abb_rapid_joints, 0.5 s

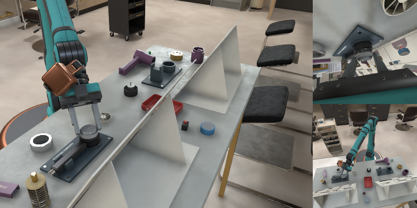R joints 55 -8 123 0 14 0, 440 -532 56, 45 -63 -63, 82 58 0, 48. Camera 726 -1110 537, -14 83 -54, 98 19 4
MoveAbsJ [54.5,-8.2,122.7,-0.3,14.4,0.4], vmax, fine, tool0;
g_MoveTo 47.6;

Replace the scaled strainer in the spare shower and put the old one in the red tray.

MoveAbsJ [54.5,-8.8,121.2,-0.5,16.7,0.6], vmax, fine, tool0;
g_MoveTo 37.6;
